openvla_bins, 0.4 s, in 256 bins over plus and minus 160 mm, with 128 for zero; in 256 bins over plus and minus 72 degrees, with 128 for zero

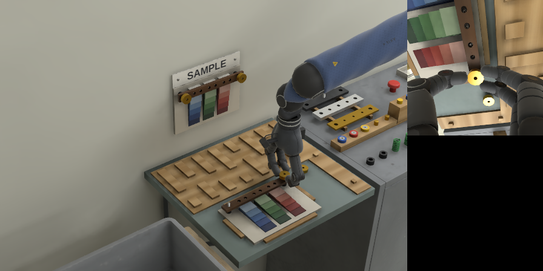R 227 116 1900, 0 82 57, -39 -53 76, 22, tips 0 -25 158, 15 19 160, -15 20 160. Base. Camera 1225, 0 -82 -57

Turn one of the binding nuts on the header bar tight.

128 128 127 128 142 138 28 128 129 128 128 127 127 128 126 127 128 128 128
